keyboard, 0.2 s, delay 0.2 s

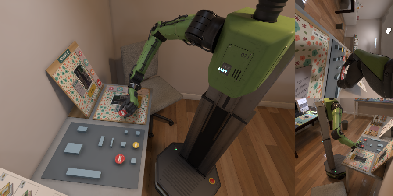R -105 683 585, -67 58 -46, 55 -3 -83, 27, tips 15 17 125, 15 76 125, 6 44 67, -10 42 59. Base. Camera 761, 3 69 72, 100 -4 0

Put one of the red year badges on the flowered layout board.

> x15 B 0 0 -6.2
